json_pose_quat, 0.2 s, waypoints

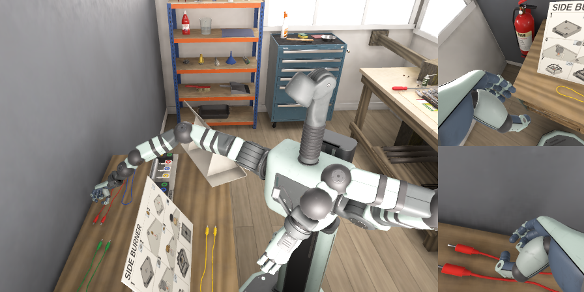R 477 -706 894, 44 14 -89, 32 -95 1, 10, tips 14 24 90, 15 55 91, 6 37 63, -9 34 55. L 410 81 1170, -23 -44 -87, -94 -12 31, 44, tips 12 -11 104, 17 -67 105, 3 -68 105, -11 -68 102. Base. Camera 881 337 1839, -63 -55 -55, -66 75 -1
{"right": {"position": [0.477, -0.706, 0.894], "rotation": [0.036, -0.958, -0.160, -0.235], "gripper": 0.010, "thumb": [0.014, 0.024, 0.090], "index": [0.015, 0.055, 0.091], "middle": [0.006, 0.037, 0.063], "ring": [-0.009, 0.034, 0.055]}, "left": {"position": [0.410, 0.081, 1.170], "rotation": [0.250, 0.747, -0.614, 0.055], "gripper": 0.044, "thumb": [0.012, -0.011, 0.104], "index": [0.017, -0.067, 0.105], "middle": [0.003, -0.068, 0.105], "ring": [-0.011, -0.068, 0.102]}, "base": [0.000, 0.000, 0.000]}

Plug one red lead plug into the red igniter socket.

{"right": {"position": [0.486, -0.697, 0.889], "rotation": [0.047, -0.950, -0.201, -0.233], "index": [0.014, 0.055, 0.092], "middle": [0.005, 0.037, 0.063]}, "left": {"rotation": [0.251, 0.747, -0.614, 0.055], "thumb": [0.013, -0.011, 0.104], "ring": [-0.010, -0.068, 0.102]}}
